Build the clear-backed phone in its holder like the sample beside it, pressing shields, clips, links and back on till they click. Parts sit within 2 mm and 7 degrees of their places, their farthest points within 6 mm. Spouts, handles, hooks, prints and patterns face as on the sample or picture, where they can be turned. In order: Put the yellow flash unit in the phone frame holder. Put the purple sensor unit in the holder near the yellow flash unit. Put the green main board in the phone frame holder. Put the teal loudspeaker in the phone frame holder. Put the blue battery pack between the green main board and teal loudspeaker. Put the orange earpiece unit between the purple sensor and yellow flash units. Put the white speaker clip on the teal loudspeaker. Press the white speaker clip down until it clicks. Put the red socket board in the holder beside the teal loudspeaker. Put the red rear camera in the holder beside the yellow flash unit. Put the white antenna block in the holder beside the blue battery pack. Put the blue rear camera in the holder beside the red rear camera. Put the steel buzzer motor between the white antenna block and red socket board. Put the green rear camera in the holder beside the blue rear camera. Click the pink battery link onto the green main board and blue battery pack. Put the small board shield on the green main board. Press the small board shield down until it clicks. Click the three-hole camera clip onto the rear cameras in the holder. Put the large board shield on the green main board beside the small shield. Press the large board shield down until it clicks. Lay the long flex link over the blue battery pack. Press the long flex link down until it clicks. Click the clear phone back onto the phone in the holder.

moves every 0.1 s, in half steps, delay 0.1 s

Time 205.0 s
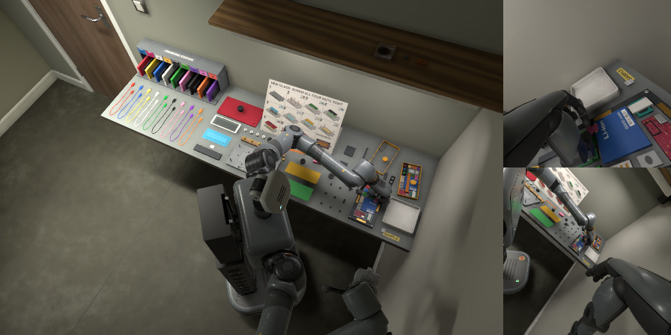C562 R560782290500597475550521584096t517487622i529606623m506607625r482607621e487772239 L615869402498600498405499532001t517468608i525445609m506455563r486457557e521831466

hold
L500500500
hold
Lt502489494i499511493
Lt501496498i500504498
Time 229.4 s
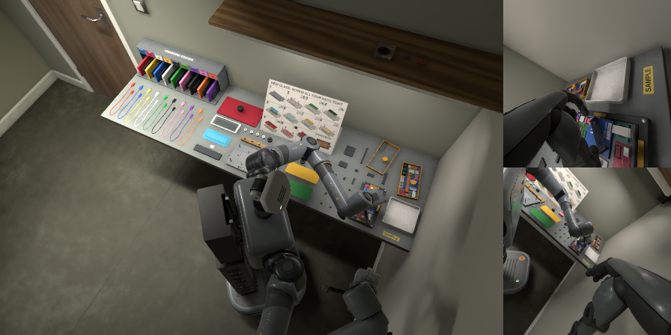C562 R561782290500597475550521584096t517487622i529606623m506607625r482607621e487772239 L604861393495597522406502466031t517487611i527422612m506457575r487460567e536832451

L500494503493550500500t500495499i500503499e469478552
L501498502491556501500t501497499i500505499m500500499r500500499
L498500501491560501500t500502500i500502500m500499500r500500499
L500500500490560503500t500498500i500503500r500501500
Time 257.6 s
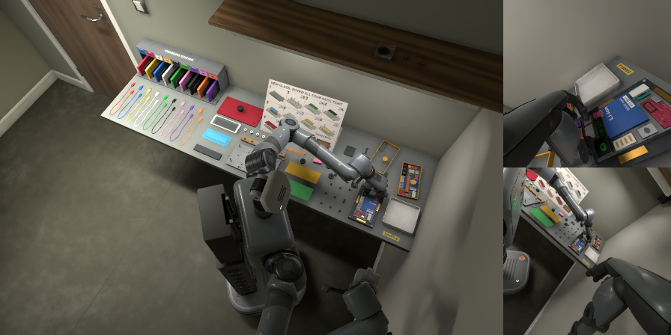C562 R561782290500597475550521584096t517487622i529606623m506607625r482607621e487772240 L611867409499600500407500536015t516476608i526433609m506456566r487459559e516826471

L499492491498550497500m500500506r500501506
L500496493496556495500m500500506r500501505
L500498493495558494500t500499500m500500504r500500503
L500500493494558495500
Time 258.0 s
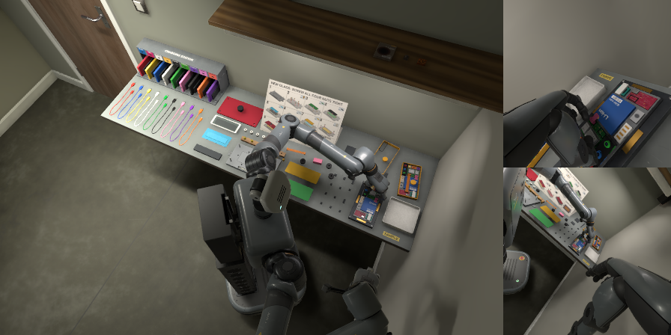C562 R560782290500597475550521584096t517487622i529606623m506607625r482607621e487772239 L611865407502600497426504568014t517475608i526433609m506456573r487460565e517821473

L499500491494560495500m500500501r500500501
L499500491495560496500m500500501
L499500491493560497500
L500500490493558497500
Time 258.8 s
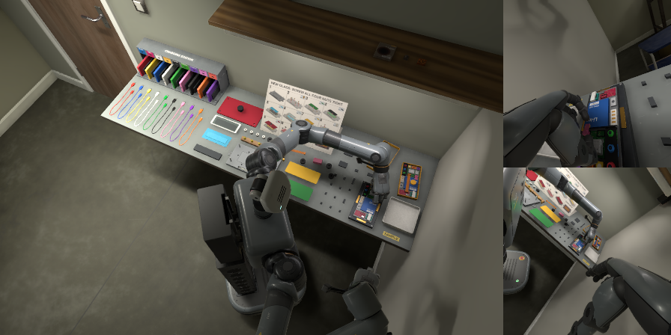C562 R560782290500597475550521584096t517487622i529606623m506607625r482607621e487772240 L611866403500599486498514599013t517474608i526433609m506456575r487460566e530821465

L500510500500506500500
L500510500
L500514500
L500518500
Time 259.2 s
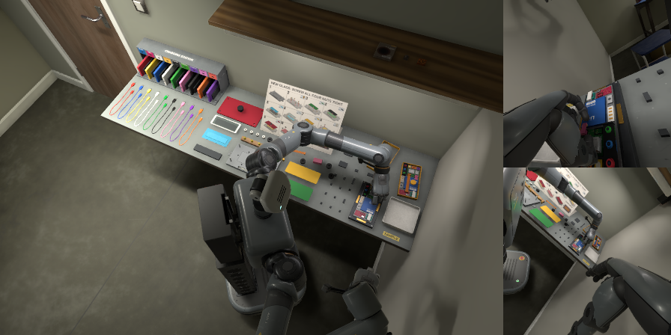C562 R560782290500597475550521584096t517487622i529606623m506607625r482607621e487772240 L611868403500599486502514599013t517474607i526433609m506456575r487460566e532822463

L500526500
L500530500t500501501
L499532498
Lt500502504
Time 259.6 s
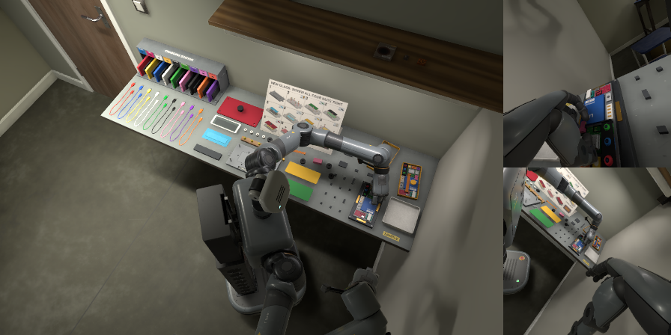C562 R560782290501597475550521584096t517487622i529606623m506607625r482607621e487772240 L611869403501599486502514599011t518472604i526433609m506456575r487460566e532822463

L498518497t500503505
L498506497t500504506
L499494496
L499486498t500504505
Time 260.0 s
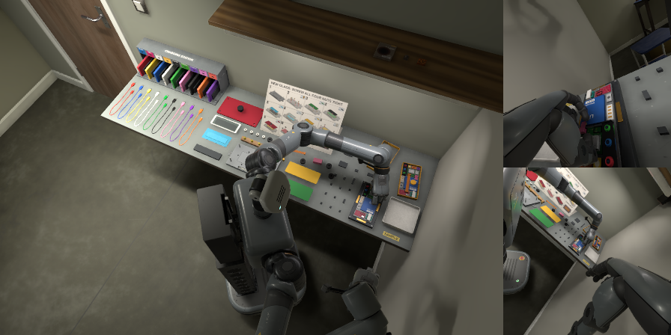C562 R560782290501597475550521584096t517487622i529606623m506607625r482607621e487772240 L611869403500599487502513599012t517473607i526433609m506456575r487460566e532822463

L498484501
L500486503t500500499
Lt500498498
L500498500t500498497
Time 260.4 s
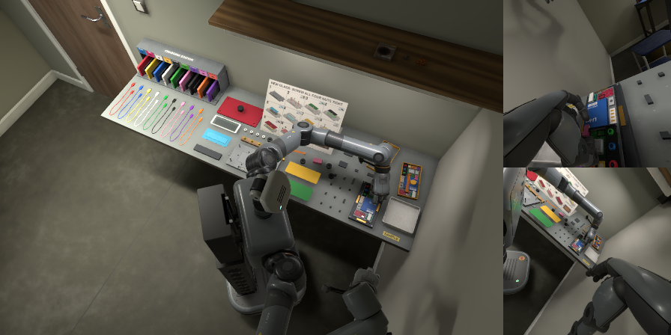C562 R560782290500597475550521584096t517487622i529606623m506607625r482607621e487772239 L611866403500599486502514599015t517476610i526433609m506456575r487460566e532822463

hold
hold
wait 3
L499500498
hold
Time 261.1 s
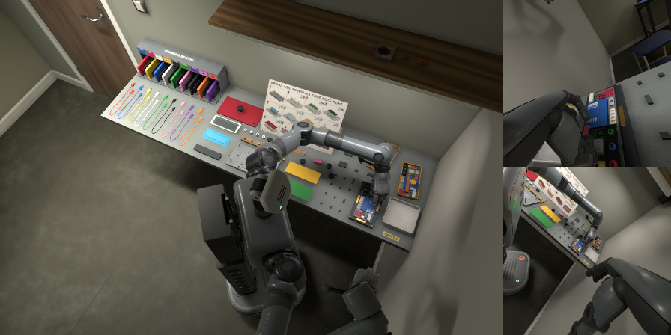C562 R560782290500597475550521584096t517487622i529606623m506607625r482607621e487772239 L611866403500599486502514599014t517474607i526433609m506456575r487460566e531822463

hold
hold
L494490505500504500500t500496500i500506499
L487480512501510502500
L468478528502522503500e496478515
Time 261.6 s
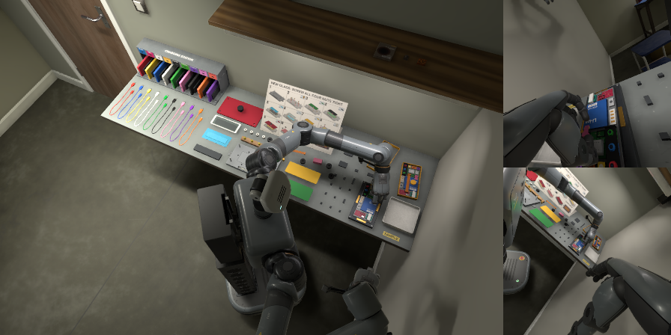C562 R561782290500597475550521584096t517487622i529606623m506607625r482607621e487772239 L610865403500599486503514599012t517474607i526434609m506456575r487460566e531821464

L450486546504534505500t500498500i500502500
L433494561506546505500
L424498570508554504500t500498500
L420500573508556504500t500501500i500501500
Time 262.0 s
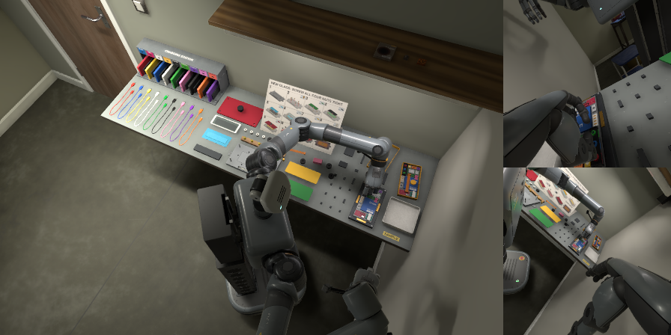C562 R561782290500597475550521584096t517487622i529606623m506607625r482607621e487772239 L600862412495599489526512596006t518470608i525439609m506456575r487460566e529818467

L417502573509556506500t500499499i500504499m500500498r500500498
L417500573509558506500t500501500i500501500m500499500r500500501e471468528
L418500572510558503500t500499500i500499500m500500501r500500501e470444534
L418500572510556503500m500500501r500500501e466430535
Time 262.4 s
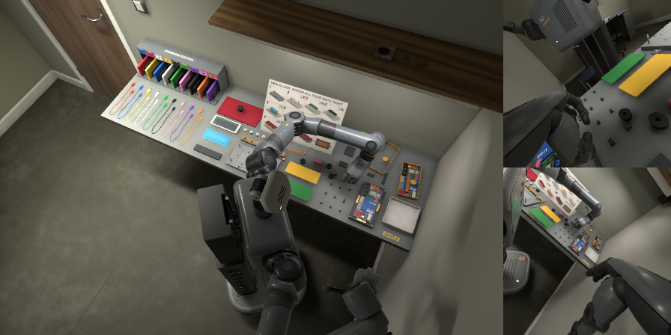C562 R560782290500597475550521584096t517487622i529606623m506607625r482607621e487772239 L582862428490599499563507578004t518469607i525441608m506456574r487460566e523813473

L414500572510556503500e459430532
L415500574510556500500e450438529
L415500574509558499500e438448527
L414500572509558499500e432456522
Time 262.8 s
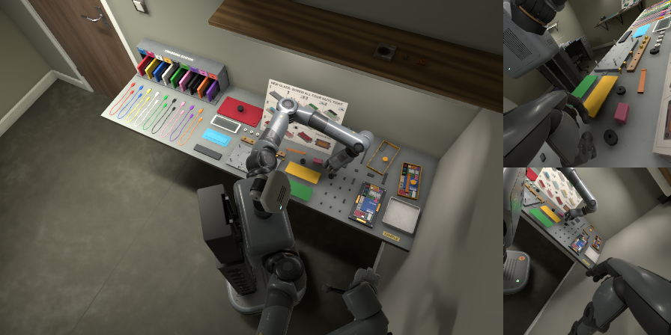C562 R561782290500597475550521584096t517487622i529606623m506607625r482607621e487772239 L565862444492599509589503546005t518469607i525439608m506456575r487460567e513799480

L414502572509558499500e421454520
L417500570508556497500
L421500568508552497500
L437510553505540496500
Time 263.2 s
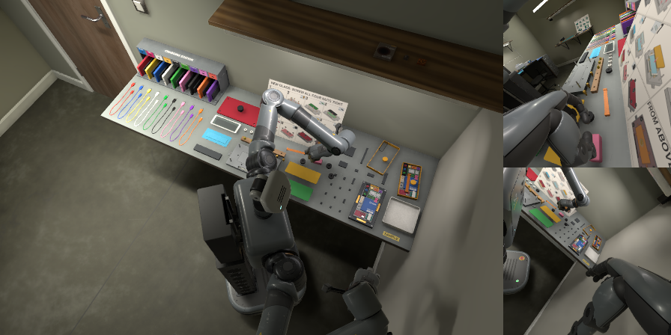C562 R561782290500597475550521584096t517487622i529606623m506607625r482607621e487772239 L547862459500599517600499506005t518469607i525439608m506456575r487460567e497789484

L457524536503528498500
L479540518503516500500
L493550507
L498540501
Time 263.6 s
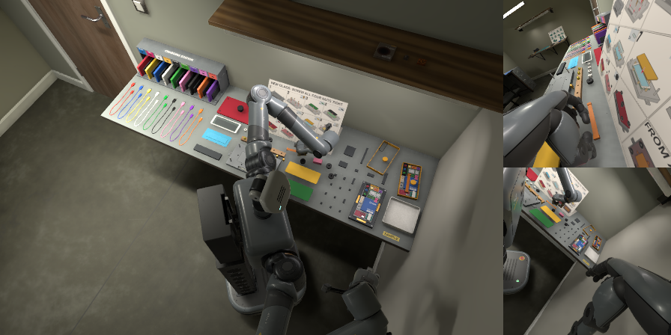C562 R560782290500597475550521584096t517487622i529606623m506607625r482607621e487772239 L537867468506598519599497483005t518469607i525439608m506456575r487460567e486783484

L500522500
L500510500
hold
hold
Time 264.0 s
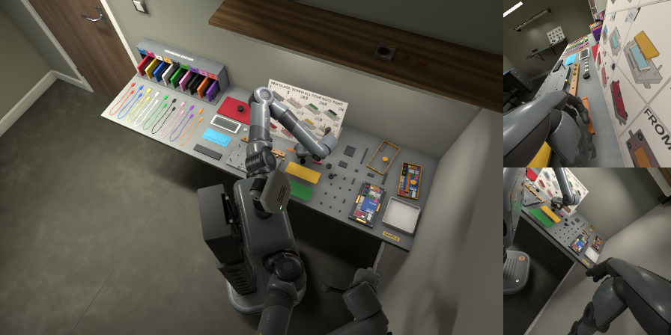C562 R560782290500597475550521584096t517487622i529606623m506607625r482607621e487772239 L537873468506598519599497483005t518469607i525439608m506456575r487460567e488787485

hold
hold
L499502498
L499506498
L502510499
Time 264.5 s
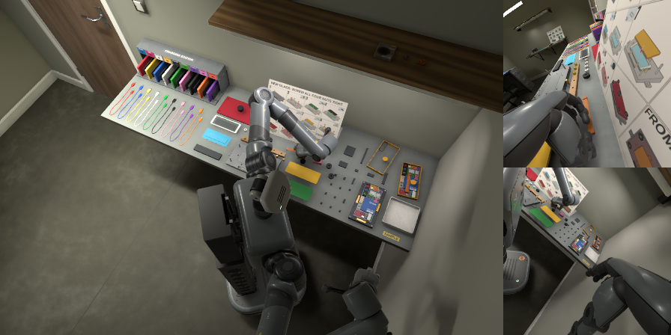C562 R560782290500597475550521584096t517487622i529606623m506607625r482607621e487772239 L537874468506598519599497483005t518469607i525439608m506456575r487460567e488787485

L503510500500500497500
L500506500
hold
hold
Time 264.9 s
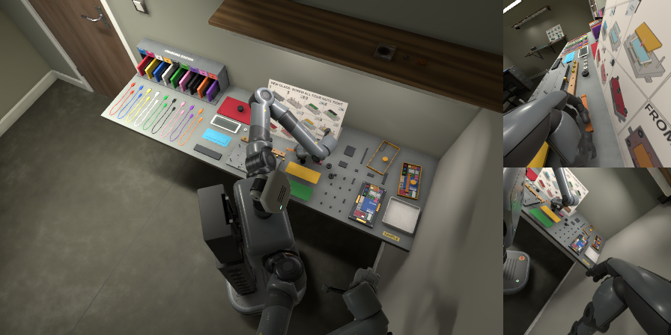C562 R560782290500597475550521584096t517487622i529606623m506607625r482607621e487772239 L537875468507598519598496483005t518469607i525439608m506456575r487460567e488788485

L500500500
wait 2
Lt500495500i500504500
hold
Lt500495500i500504500
Lt500497500i500504500
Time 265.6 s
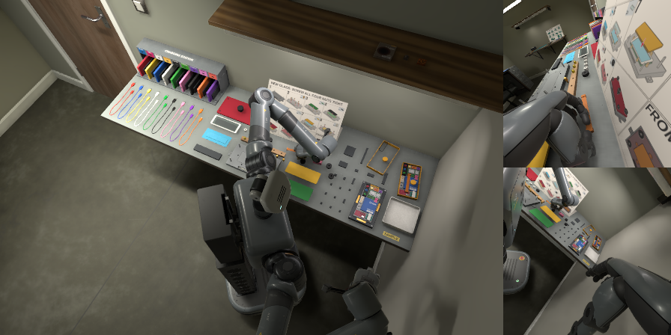C562 R560782290500597475550521584096t517487622i529606623m506607625r482607621e487772239 L537875468507598519598496483000t518466607i525442609m506456575r487460567e488788485

Lt500497500i500504500
Li500504500
Lt500501500i500501500
Lt500498498i500502498m500500499r500500499
Lt501495497i500504497m500500497r500500497
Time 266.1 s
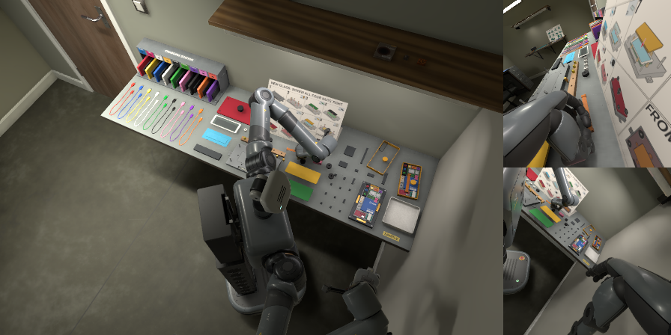C562 R560782290500597475550521584096t517487622i529606623m506607625r482607621e487772239 L537875468507598519598496483000t517464608i525446609m506456575r487460567e488788485

Lt501493496i500505496
Lt501494497m500500497r500500497
Lt501493497i499506497m500500497r500500497
Lm500500497r500500497
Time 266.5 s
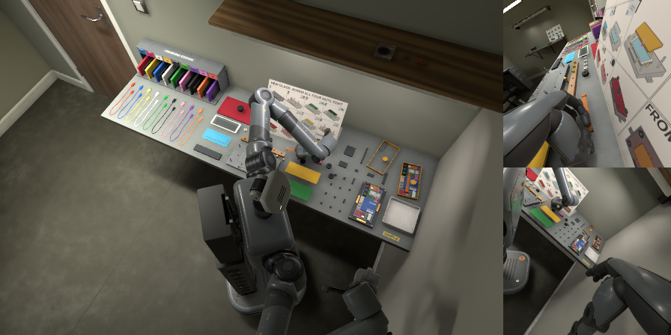C562 R560782290500597475550521584096t517487622i529606623m506607625r482607621e487772239 L537875468507598519598496483000t517463607i525446608m506456571r487460563e488788485

Lm500500497r500500497
hold
L503492498m500500497r500499497
L507478493500496500500
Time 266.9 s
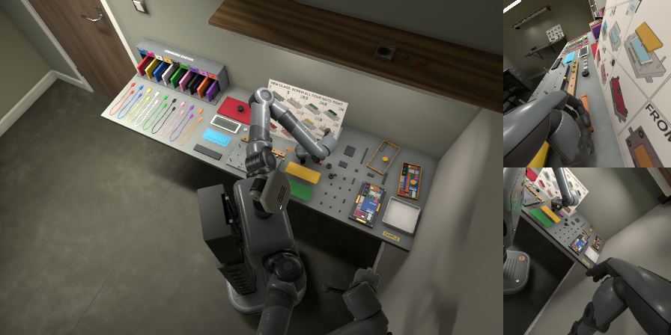C562 R560782290500597475550521584096t517487622i529606623m506607625r482607621e487772239 L537875468507598519599496483000t517463608i525446609m506456568r487460560e488788485

L520456480500486500500m500500497r500499498
L542438462500476500500
L562444445500466500500m500499498r500499499
L575470433500458500500
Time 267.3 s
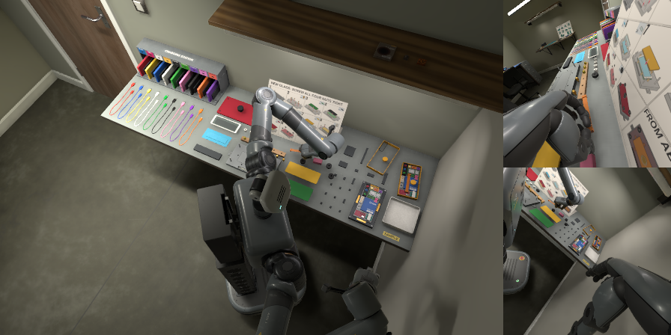C562 R560782290501597475550521584096t517487622i529606623m506607625r482607621e487772239 L544865462505598520600496496000t517463608i525446609m506456565r487459558e491787485

L582490428498452501500e593540482
L583498427498452501500e592524477
L582500428500452500500e583522472
Re502500499 L580500427500452500500e578526468
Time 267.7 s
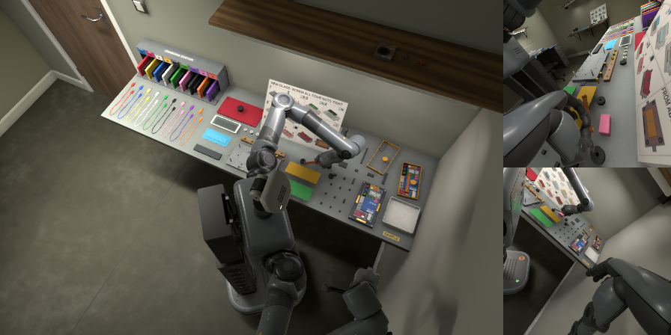C562 R561782290500597475550521584096t517487622i529606623m506607625r482607621e487772239 L561862447497598520595497530000t517463608i525446609m506455564r487458557e510794482

L580502427499452498500e570526464
L582502426499452498500e569522460
L582500428499454498500
L582500428499454498500
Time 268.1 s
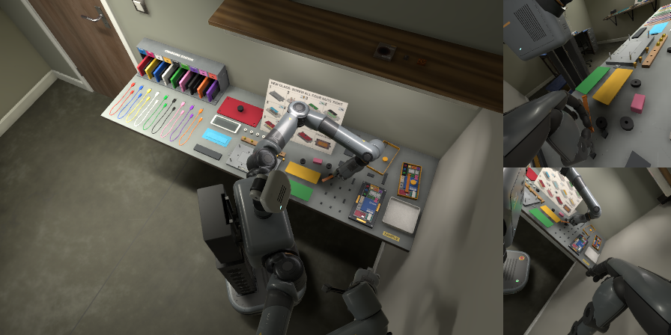C562 R560782290501597475550521584096t517487622i529606623m506607625r482607621e487772239 L578862430489598518579497562000t517463608i525446609m506455564r487458557e526800474

L582500428500452497500
L582502428500452497500
L579502432499454498500
L575502436499456498500
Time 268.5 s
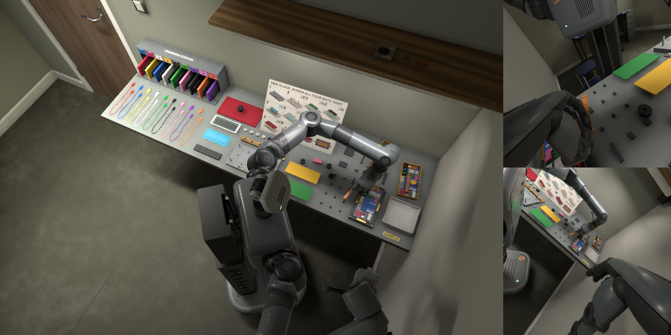C562 R560782290501597475550521584096t517487622i529606623m506607625r482607621e487772239 L595862415483598514553497585000t517463608i525446609m506455564r487458557e539803463

L560506449500464497500
L541516468500476497500
L521520485499488496500
L509518496
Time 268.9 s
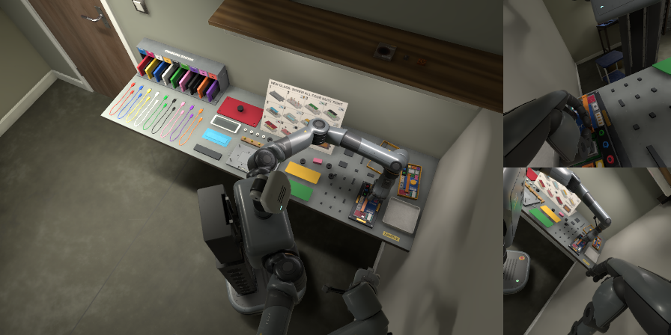C562 R561782290500597475550521584096t517487622i529606623m506607625r482607621e487772239 L607864405481598510532497595000t517463608i525446609m506455564r487458557e546806454

L501512502
L498506501500500500500
hold
R500500500 L500500500
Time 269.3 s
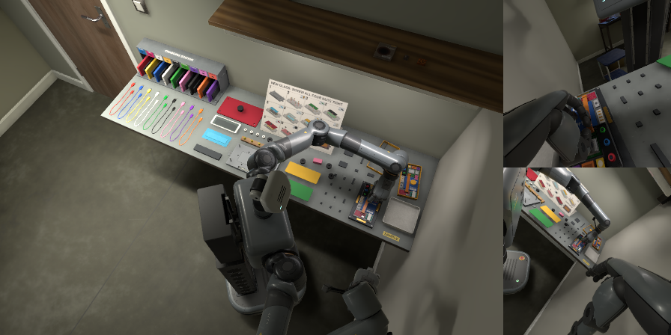C562 R560782290500597475550521584096t517487622i529606623m506607625r482607621e487772239 L607866404481598509531497595000t517463608i525446609m506455564r487458557e546807454

hold
L501504502498500501500
L501510502495498504500
L500512500496496505500
L500510500
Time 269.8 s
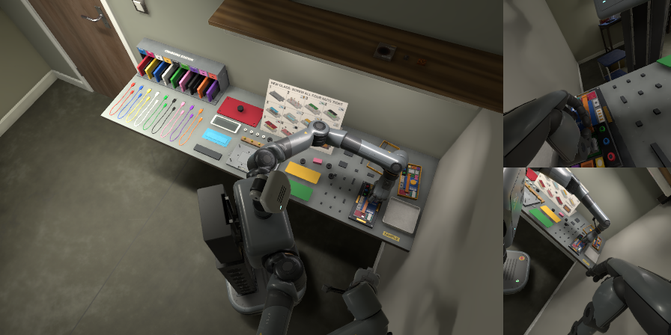C562 R560782290500597475550521584096t517487622i529606623m506607625r482607621e487772239 L607867404480598508531499595000t517463608i525446609m506455564r487458557e546808453

L500508500500500500500
hold
hold
hold
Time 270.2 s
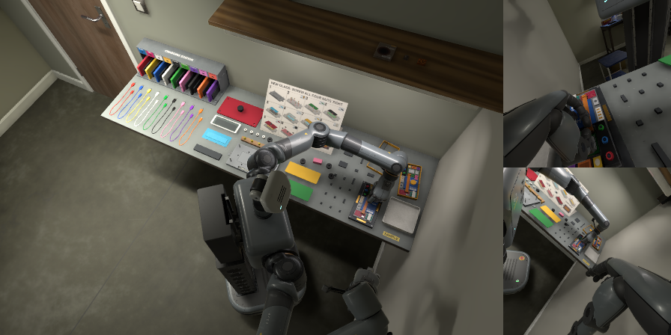C562 R561782290500597475550521584096t517487622i529606623m506607625r482607621e487772239 L607869404479598507530500595000t517463608i525446609m506455564r487458557e546809453

Lt501497499i500504498
Lt501500500i500501500
L500500500t500501500i500499500
Lt500502500i500498500
Lt500503500i501497500
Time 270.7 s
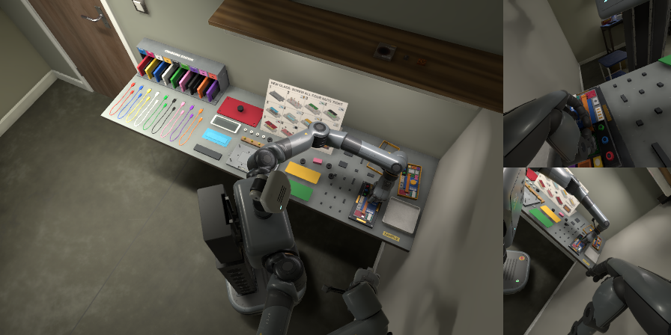C562 R561782290500597475550521584096t517487622i529606623m506607625r482607621e487772239 L607869404479598507530500595000t518464608i525446609m506455564r487458557e546809453

Lt500502500i501496500m500501505r500501504
Lm500500506r500502506
Li500499500m500500506r500502506
Lm500500506r500501505
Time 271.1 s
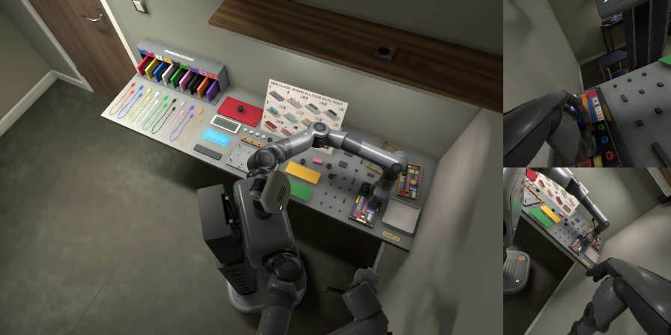C562 R561782290500597475550521584096t517487622i529606623m506607625r482607621e487772239 L607869404479598507530500595001t517466608i525442609m506456568r487459560e546809453

Lr500500504
Lm500501503
hold
Lm500500501
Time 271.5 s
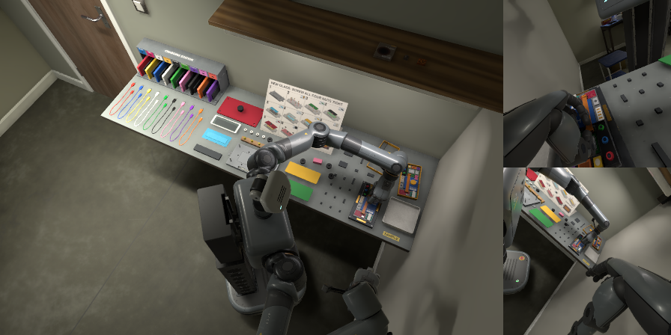C562 R561782290500597475550521584096t517487622i529606623m506607625r482607621e487772239 L607869404479598507530500595001t517466608i525442609m506456574r487460566e546809453

L499492498499500498500
L495478494498500497500
L488470484491500494500
L479468468483498487500
L472484458478498484500
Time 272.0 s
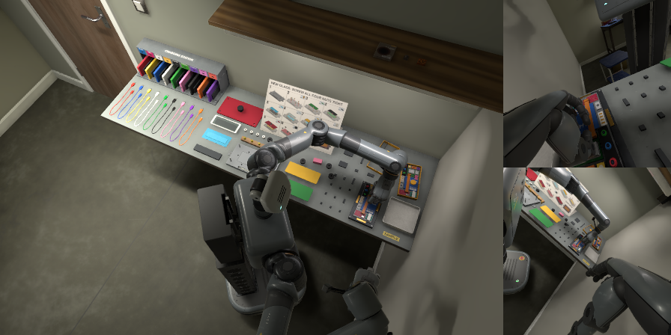C562 R561782290500597475550521584096t517487622i529606623m506607625r482607621e487772239 L606865402482598504530502595001t517466608i525442609m506456575r487460566e545808455

L470510455477498482500
L476526463479500485500
L485524476487500492500
L495518489494500495500
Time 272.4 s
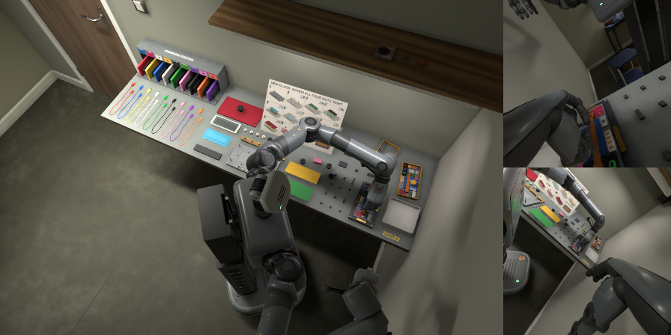C562 R560782290500597475550521584096t517487622i529606623m506607625r482607621e487772239 L601866393494599489530512595001t517466608i525442609m506456575r487460566e538812462

L498514497
L500512500
L498516501
L498522501
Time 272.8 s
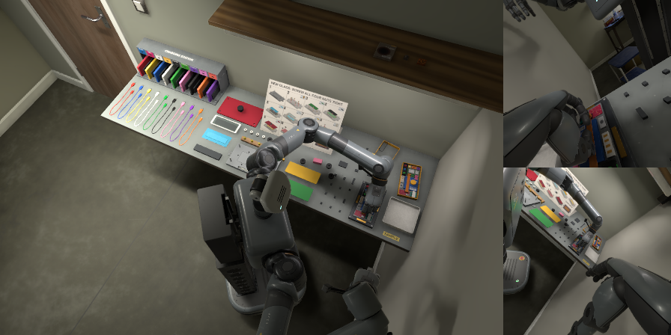C562 R560782290500597475550521584096t517487622i529606623m506607625r482607621e487772239 L600869392496599486530514594000t518466607i525442609m506456575r487460566e536814462

L500528500t499500501
L499532498500500503500
L498532497t499502503
L498526497e500504497
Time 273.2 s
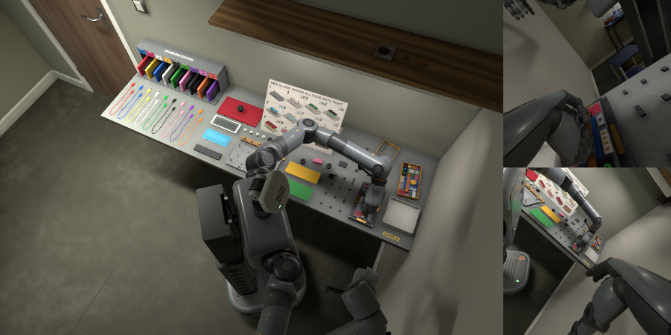C562 R560782290501597475550521584096t517487622i529606623m506607625r482607621e487772239 L601870392497599486530514594000t518464605i525442609m506456575r487460566e536815462

L498516497t500502503i500502500
L498504497t500500502i500503499m500500497r500500497
L498490497
L498484497t499501502i500498500m500500501r500500501
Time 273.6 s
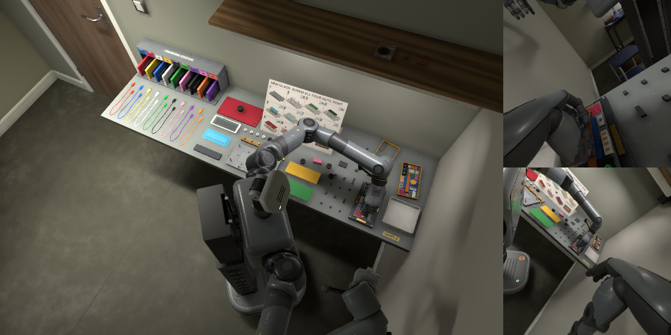C562 R560782290501597475550521584096t517487622i529606623m506607625r482607621e487772239 L601869392496599487530514594000t518465605i525443608m506456574r487460566e537814462

L498482501
L500488503i500498501
hold
hold
